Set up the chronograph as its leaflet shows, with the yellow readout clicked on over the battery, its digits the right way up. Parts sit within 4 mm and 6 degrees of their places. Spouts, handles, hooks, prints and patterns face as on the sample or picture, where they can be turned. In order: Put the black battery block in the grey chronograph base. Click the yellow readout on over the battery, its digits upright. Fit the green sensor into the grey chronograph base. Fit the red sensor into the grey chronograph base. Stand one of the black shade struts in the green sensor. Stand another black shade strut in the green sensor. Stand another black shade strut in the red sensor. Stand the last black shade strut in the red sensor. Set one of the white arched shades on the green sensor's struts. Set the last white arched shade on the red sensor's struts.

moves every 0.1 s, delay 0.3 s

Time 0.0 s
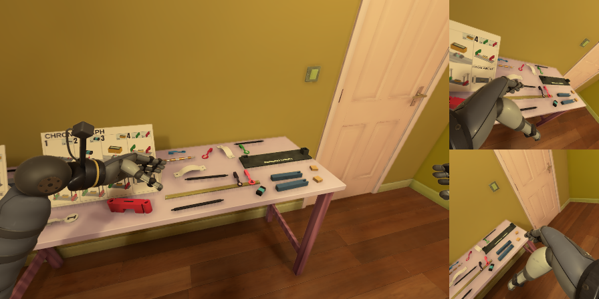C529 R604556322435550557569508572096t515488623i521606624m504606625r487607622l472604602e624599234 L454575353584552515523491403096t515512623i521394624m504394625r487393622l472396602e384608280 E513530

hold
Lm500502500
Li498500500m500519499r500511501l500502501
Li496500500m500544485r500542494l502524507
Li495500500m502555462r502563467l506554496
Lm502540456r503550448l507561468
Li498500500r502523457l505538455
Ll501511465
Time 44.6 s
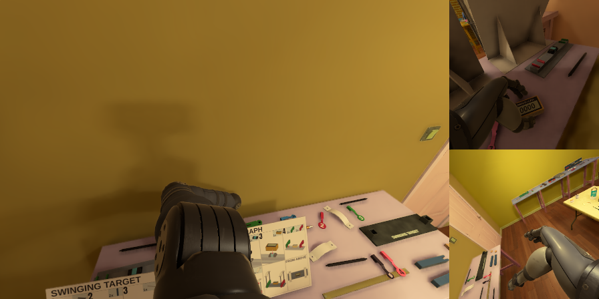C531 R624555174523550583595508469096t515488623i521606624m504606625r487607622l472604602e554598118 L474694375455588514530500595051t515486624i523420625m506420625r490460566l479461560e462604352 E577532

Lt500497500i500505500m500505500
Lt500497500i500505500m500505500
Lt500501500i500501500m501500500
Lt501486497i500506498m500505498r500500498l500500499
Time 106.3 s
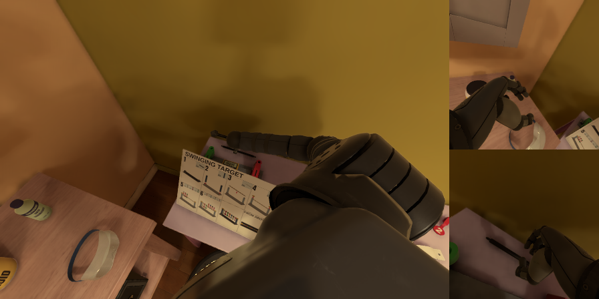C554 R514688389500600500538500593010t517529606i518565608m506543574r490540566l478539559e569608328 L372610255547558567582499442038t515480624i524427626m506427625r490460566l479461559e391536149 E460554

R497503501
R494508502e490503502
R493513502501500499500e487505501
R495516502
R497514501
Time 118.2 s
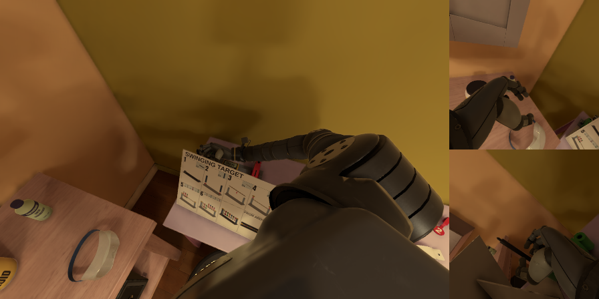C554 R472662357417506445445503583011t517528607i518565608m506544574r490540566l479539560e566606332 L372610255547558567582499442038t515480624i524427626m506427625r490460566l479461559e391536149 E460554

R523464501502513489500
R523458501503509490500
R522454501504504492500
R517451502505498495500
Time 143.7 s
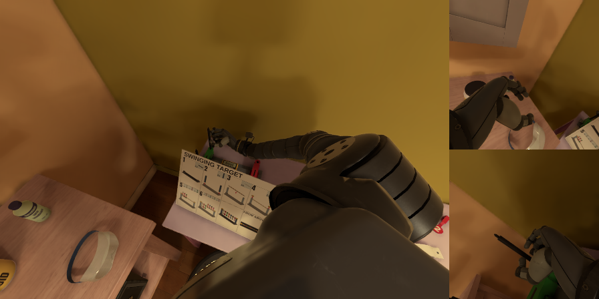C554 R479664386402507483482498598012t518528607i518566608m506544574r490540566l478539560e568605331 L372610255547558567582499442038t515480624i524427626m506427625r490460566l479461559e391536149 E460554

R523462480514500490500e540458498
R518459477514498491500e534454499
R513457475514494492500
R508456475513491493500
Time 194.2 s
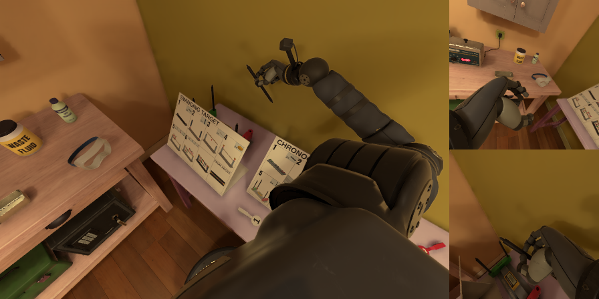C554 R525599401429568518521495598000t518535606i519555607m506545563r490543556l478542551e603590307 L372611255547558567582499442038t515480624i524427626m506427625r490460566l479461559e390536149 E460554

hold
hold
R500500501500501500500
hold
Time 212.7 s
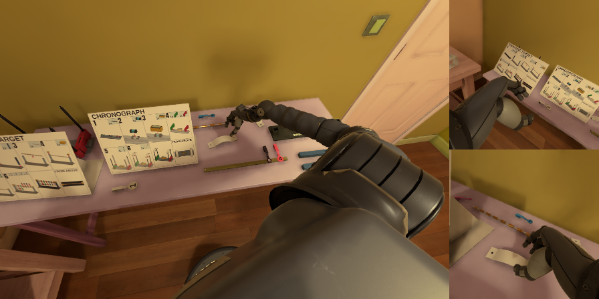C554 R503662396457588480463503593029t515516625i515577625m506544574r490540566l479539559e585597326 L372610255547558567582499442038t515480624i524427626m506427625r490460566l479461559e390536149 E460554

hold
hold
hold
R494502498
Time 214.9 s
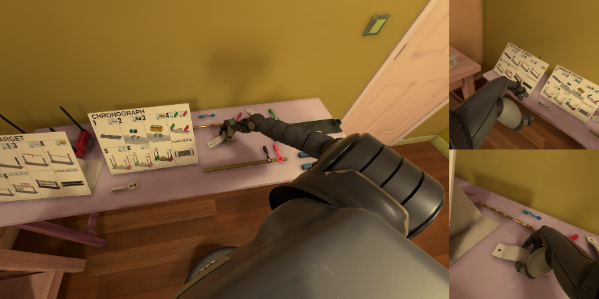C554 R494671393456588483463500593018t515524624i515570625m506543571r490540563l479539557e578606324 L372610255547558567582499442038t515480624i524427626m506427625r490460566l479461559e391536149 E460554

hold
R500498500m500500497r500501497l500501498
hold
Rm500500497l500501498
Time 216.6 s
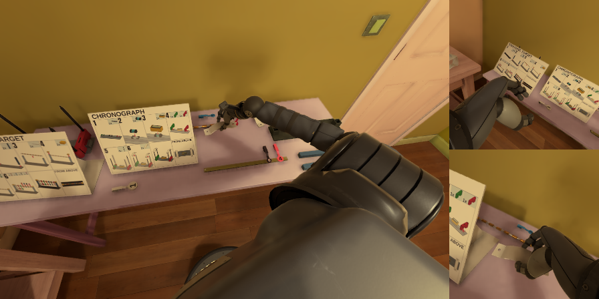C554 R492645392462592493472496596018t515524624i515570625m506545562r490542556l478542551e583601325 L372610255547558567582499442038t515480624i524427626m506427625r490460566l479461559e391536149 E460554

R502448501499499501500
R504449502497496504500
R505450502495494505500
R507454503494493506500
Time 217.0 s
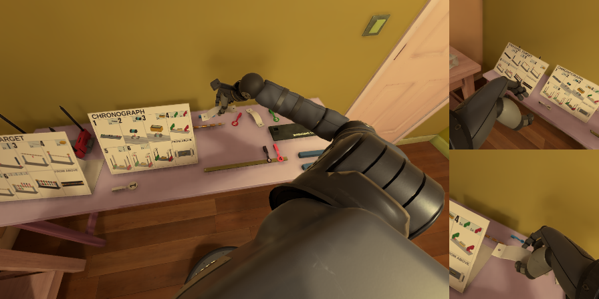C554 R491622392466594499477493597018t515524624i515570625m506545562r490542556l478542551e583595330 L372610255547558567582499442038t515480624i524427626m506427625r490460566l479461559e391536149 E460554

R507460503494492507500
R506471503495493506500
R504481502497496504500
R502491501
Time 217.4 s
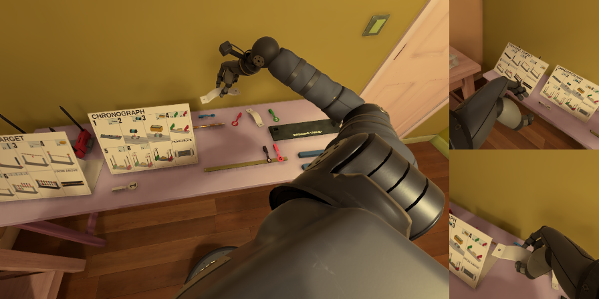C554 R493601393460591489469498595018t515524624i515570625m506545562r490542556l478542551e586585334 L372610255547558567582499442038t515480624i524427626m506427625r490460566l479461559e391536149 E460554

hold
hold
hold
B502500502
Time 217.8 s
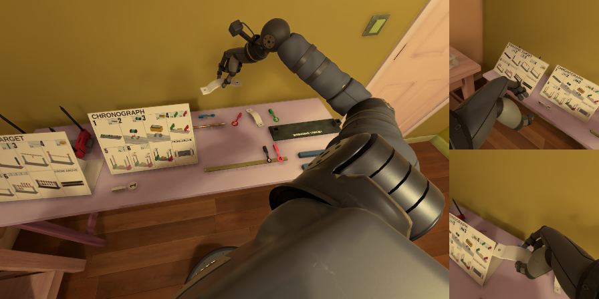C554 R495594393456588483464500593018t515524624i515570625m506545562r490542556l478542551e586581335 L372610255547558567582499442038t515480624i524427626m506427625r490460566l479461559e390536149 E460554

B507500509
B514500517
B521500524
R496501502 L497502501 B528500529
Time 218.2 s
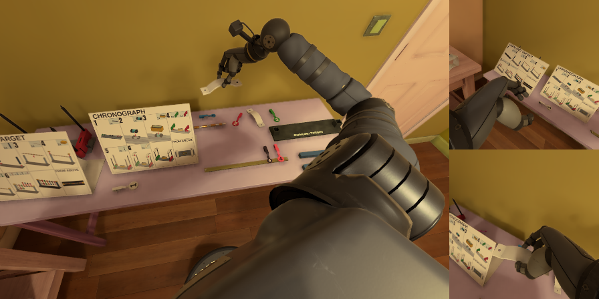C554 R494594393456588483464500593018t515524624i515570625m506545562r490542556l478542551e587581335 L372610255547558567582499442038t515480624i524427626m506427625r490460566l479461559e390536150 E460554

R497501501499499500500 B534501537
B539501545
R499500500500500500500 L499500499 B544501552
R498500500 B549502559
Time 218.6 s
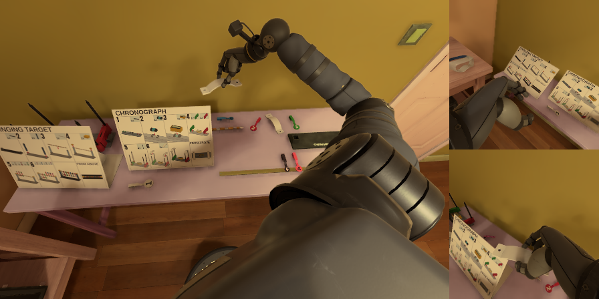C554 R494594393456588483463500593018t515524624i515570625m506545562r490542556l478542551e586582335 L372610255547558567582499443038t515480624i524427626m506427625r490460566l479461559e390536149 E460554

B553502567
Rt502508499r500501500 B555503571
B557503575
R499499499 B558503577
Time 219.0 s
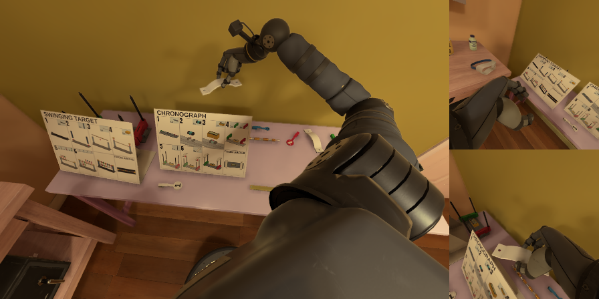C554 R494594393455588483463500593018t515524624i515570625m506545562r490542556l478542551e590582331 L372610254547558567582499443038t515480624i524427626m506427625r490460566l479461559e390536150 E460554

B559503577
B558504579
B557504578
B554503573
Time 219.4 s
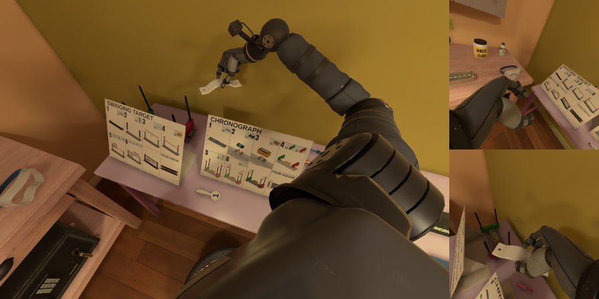C554 R494594393456588482463500593018t516524624i515570625m506545562r490543556l478542551e591582330 L372610254547558567582499443038t515480624i524427626m506427625r490460566l479461559e390535150 E460554

L500500498 B551503568
B548503565
B543503559
R501499499 B538502550
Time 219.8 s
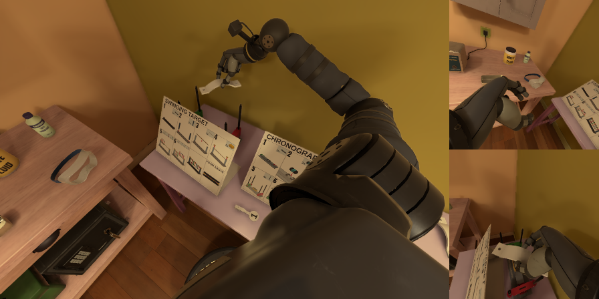C554 R494594393456588482463500593018t516524624i515570625m506545562r490543556l478542551e591582331 L372611254547558567582499442038t515480624i524427626m506427625r490460566l479461559e391535149 E460554

B532502541
L501499500 B526501533
Rt500508498 L502499500 B519501524
R503499499 B512501515
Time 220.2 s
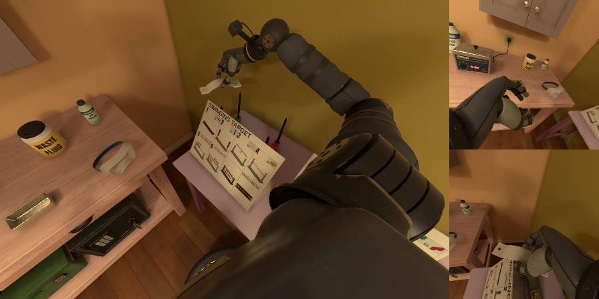C554 R494594393456588482463500593018t516524624i515570625m506545562r490543556l478542551e589582332 L372611254547558567582499442038t515480624i524427626m506427625r490460566l479461559e391535149 E460554

R504499499 L502499500 B504501507
hold
hold
hold
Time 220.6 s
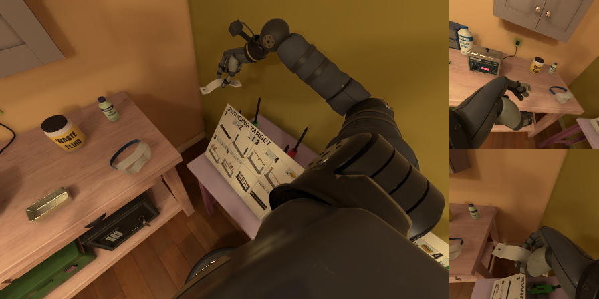C554 R495594393456588482463500593018t516524624i515570625m506545562r490543556l478542551e587582335 L373611254547558567582499442038t515480624i524427626m506427625r490460566l479461559e391536149 E460554

hold
hold
hold
hold
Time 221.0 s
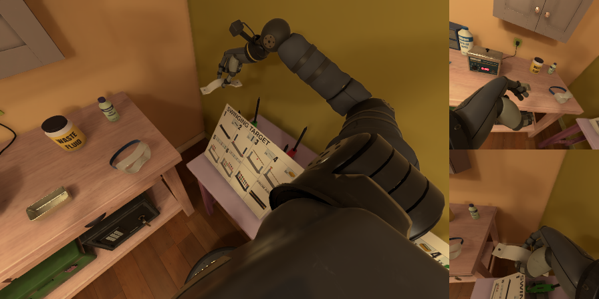C554 R495594393456588483463500593018t516524624i515570625m506545562r490543556l478542551e586582335 L372610255547558567582499443038t515480624i524427626m506427625r490460566l479461559e390536149 E460554

hold
hold
R506501504500499501500 B500500500
R514504507501498503500
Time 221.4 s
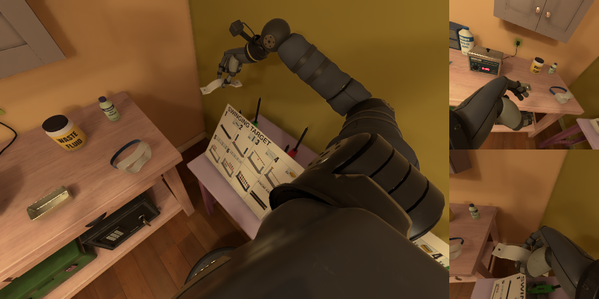C554 R495594393456588483463500593018t516524624i515570625m506545562r490543556l478542551e586582335 L372610255547558567582499442038t515480624i524427626m506427625r490460566l479461559e390536149 E460554

R524507511501497504500t499508498i501491498
R531511514501495503500
R535516515501492502500
R536520516501489500500
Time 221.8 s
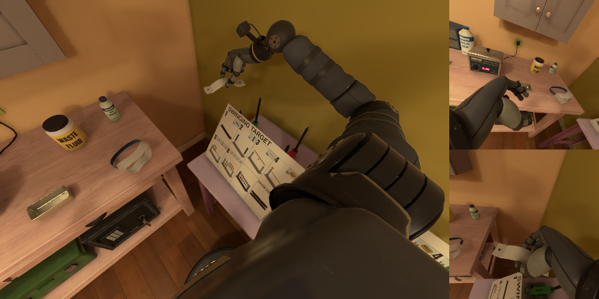C554 R501595396453587482461498592018t515524624i515570625m506545562r490543556l478542551e590583332 L372611255547558567582499442038t515480624i524427626m506427625r490460566l479461559e391536149 E460554

R534525515500488498500
R531528512500487496500
R525529508499488496500
R518528505499490496500
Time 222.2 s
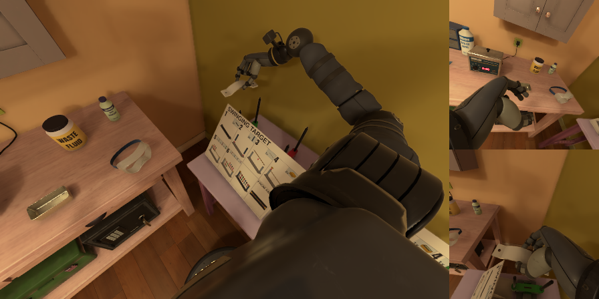C554 R514603402455586477449496586019t514524624i515570625m506545562r490543556l478542551e591586329 L372610255547558567582499442038t515480624i524427626m506427625r490460566l479461559e390536149 E460554

R510523502500494497500
R504515501500497498500t502508499
R502508500
R500503500
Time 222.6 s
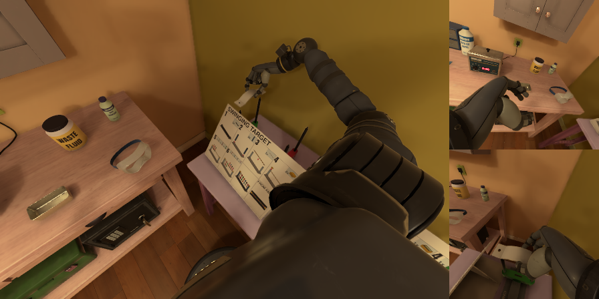C554 R524615405464588469436500577019t514524624i515570625m506545562r490543556l478542551e588587330 L372610255547558567582499443038t515480624i524427626m506427625r490460566l479461559e390536149 E460554

R500501500
hold
hold
R500504500501500499500t500510498i501490498m500500501
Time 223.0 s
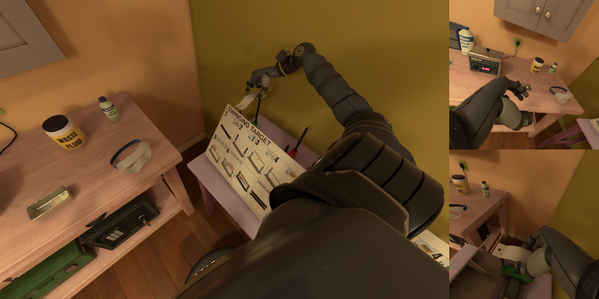C554 R525619405465588468435501576019t515524624i515570625m506545562r490543556l478542551e588588330 L372610255547558567582499442038t515480624i524427626m506427625r490460566l479461559e390536149 E460554

R500509499502499498500t501514497i502487497
R499510499i502486497
R500508500t501515497
R500507500
R500507500
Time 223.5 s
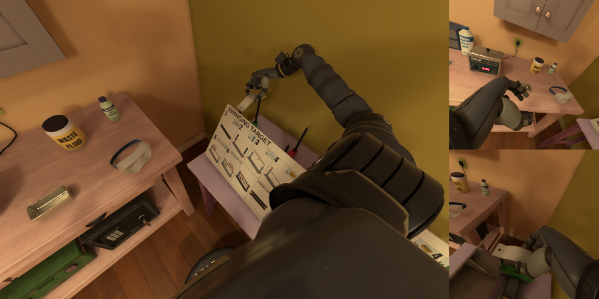C554 R525621405467589470434501575018t515524624i515570625m506545563r490543556l478542551e588589330 L372610255547558567582499442038t515480624i524427626m506427625r490460566l479461559e390536149 E460554

R500507500t501514497
R500507500
R501507500
R501507500
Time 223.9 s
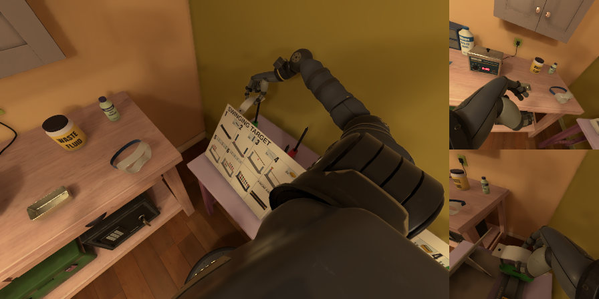C554 R525624405467589470434501575018t515525624i515570625m506545563r490543556l478542551e587590329 L372610255547558567582499442038t515480624i524427626m506427625r490460566l479461559e390536149 E460554

R500507500
hold
hold
R500509499t500517496i501483496
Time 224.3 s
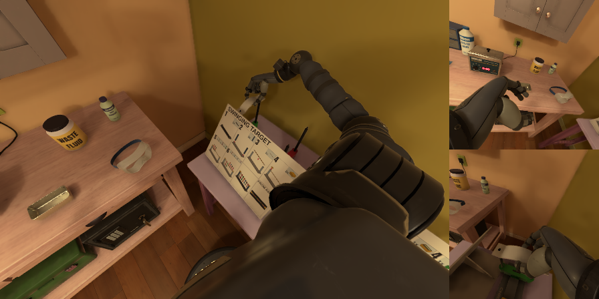C554 R525625406466589470434500575018t516525624i516570625m506545563r490543556l478542551e587591330 L372611255547557567582499442038t515480624i524427626m506427625r490460566l479461559e391536150 E460554

R500511499t500522494i502479494
R500511499t501522493i503478493
R500511499
hold
Rt500522494
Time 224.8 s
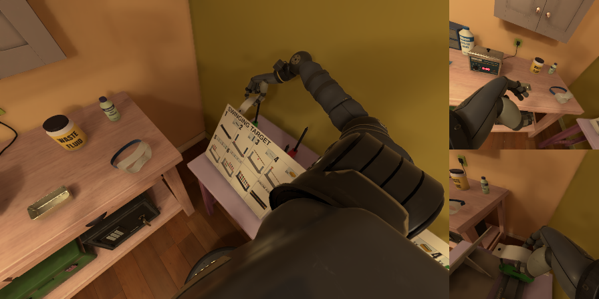C554 R525625406466589471434500575017t516525624i515569625m506545563r490543556l478542551e587591330 L372611255547557567582499442038t515480624i524427626m506427625r490460566l479461559e391536150 E460554

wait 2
R500505499t500511497i501489497
R500501499t500501500i500500501
R500501499t500499500i500501500
Rt500497500i500502500
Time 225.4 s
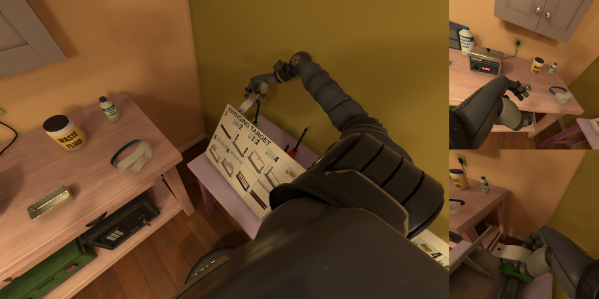C554 R525625406466589471434500575017t517525624i517569625m506545563r490543556l478542551e586591330 L372611255547557567582499442038t515480624i524427626m506427625r490460566l479461559e391536150 E460554

Rt500496500i500503500
R500501499t500494500i500505500m500499503r500499502l500499501
Rt499495500i499505500m500498506r500497503l501497503
R500498500m500498507r500498506l501498506
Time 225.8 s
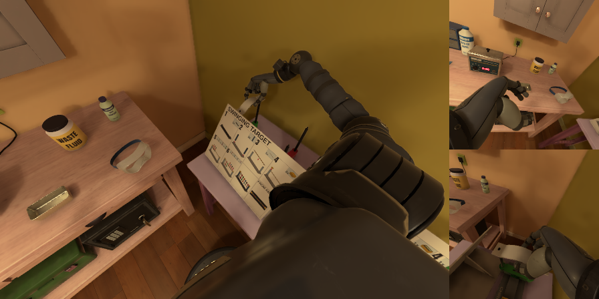C554 R525625405467589470434501575022t517522624i517572625m506545563r490543556l478542551e587591329 L372610255547558567582499442038t515480624i524427626m506427625r490460566l479461559e390536149 E460554

R500492499500502499500t499498500m500500506r500499504l501499503
R500485498499505498500t499499500m500500505l500500502
R501480497497509496500r500500502l500500502
R502479495496512494500m500500502
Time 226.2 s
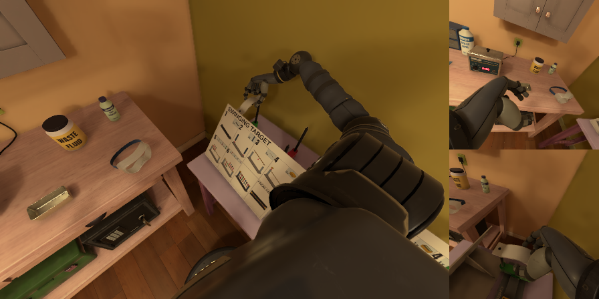C554 R525625404467589470434501576028t516517624i516577625m506543570r490540561l478540555e587591329 L372610255547558567582499442038t515480624i524427626m506427625r490460566l479461559e391536149 E460554

R502480492495514494500r500500502
R503481489495515495500r500500502l500500502
R506482487495516495500r500500502
R508483485495516496500r500500502
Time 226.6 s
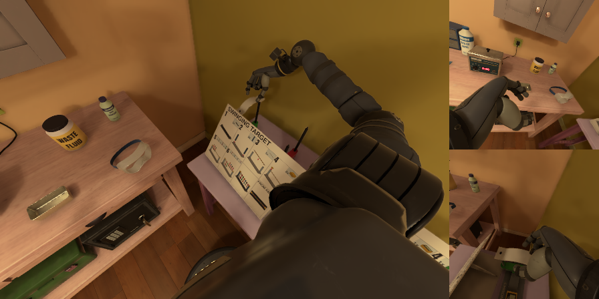C554 R526616403469590471447509584029t515516624i516577625m506543574r490540563l478540557e591586329 L372610255547558567582499442038t515480624i524427626m506427625r490460566l479461559e391536149 E460554

R511484482496516498500l501500501
R514484479496516499500
R517485477495515500500
R519487477496514501500
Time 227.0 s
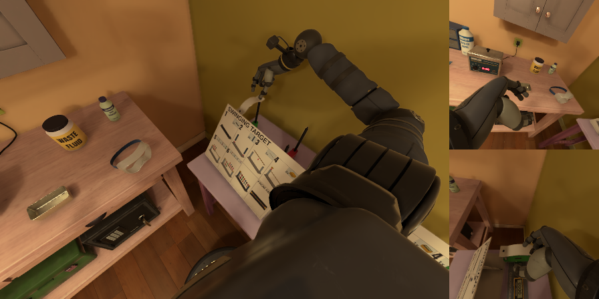C554 R528608397468590472470518594029t515516624i516577625m506543574r490540565l478540559e597581325 L372610255547558567582499442038t515480624i524427626m506427625r490460566l479461559e390536149 E460554

R516491482497510501500
R512494488498505501500
R506497494
R501500498499500500500
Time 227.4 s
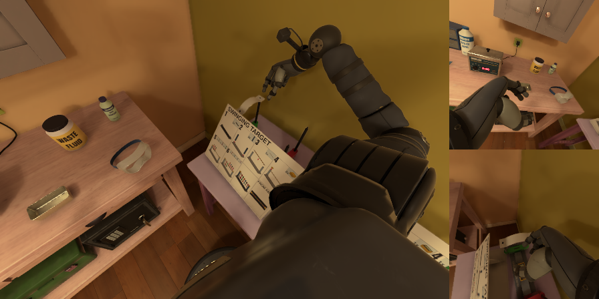C554 R536602387461589476492523597029t515516624i516577625m506543574r490540566l479540559e600587317 L372610255547558567582499442038t515480624i524427626m506427625r490460566l479461559e390536149 E460554

hold
R500500500
hold
B496500494
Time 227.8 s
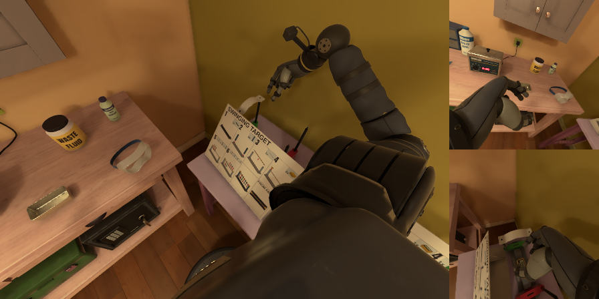C554 R538601385460588476494524597029t515516624i516577625m506543574r490540566l479540559e600590314 L372610255547558567582499442038t515480624i524427626m506427625r490460566l479461559e390536149 E460554

B490500484
B483500472
R503499498 L503498499 B476501461
R504499498 B470501451
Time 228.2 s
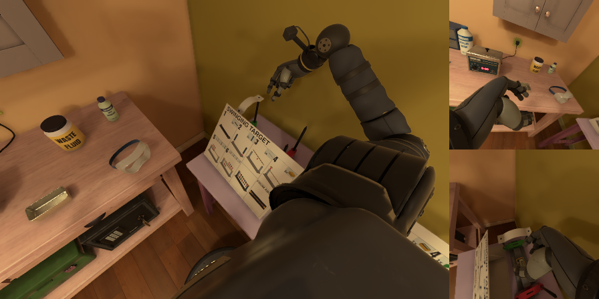C554 R538601385460588475494525597029t515516624i516577625m506543574r490540566l479540559e600590315 L373611254547558567582499442038t515480624i524427626m506427625r490460566l479461559e391536148 E460554

L502499500 B465502444
B461502438
B458503431
B456503427
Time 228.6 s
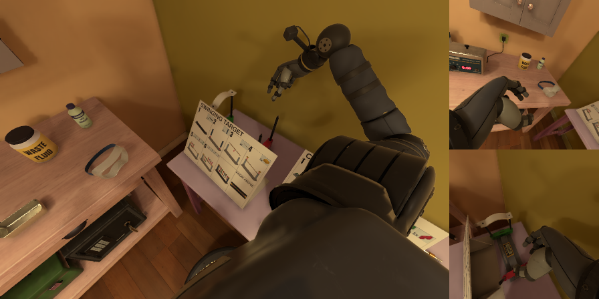C554 R538601385460588475494525597029t515516624i516577625m506543574r490540566l479540559e597590317 L372610255547558567582499442038t515480624i524427626m506427625r490460566l479461559e391536148 E460554

R501500499 B454503425
B453503425
R500499499500501500500 B454503425
B457503429
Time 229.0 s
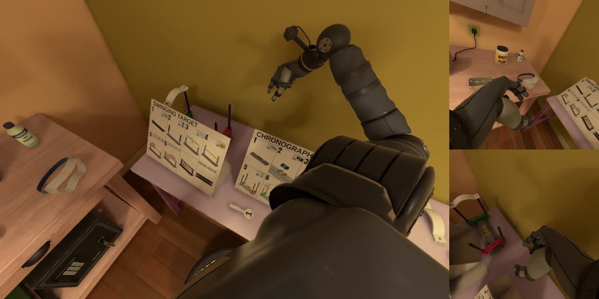C554 R538601385460588475494525597029t515516624i516577625m506543574r490540566l479540559e600590313 L372610255547558567582499442038t515480624i524427626m506427625r490460566l479461559e390536149 E460554

B460503434
B464502441
B469502450
R498500500 B475502459
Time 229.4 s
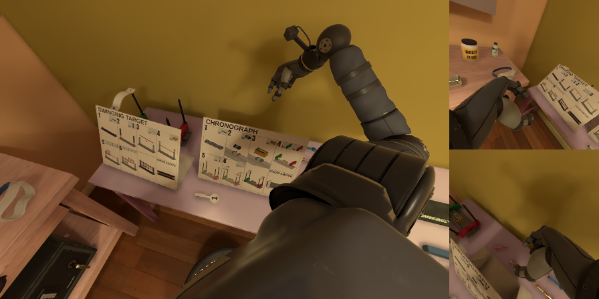C554 R538601385459588475495525597029t515516624i516577625m506543574r490540566l479540559e596590318 L372610255547558567582499442038t515480624i524427626m506427625r490460566l479461559e390536148 E460554

B481501468
R497500501 L498501500 B487501480
R497500502500499500500 B494501491
R497500502 L498501500
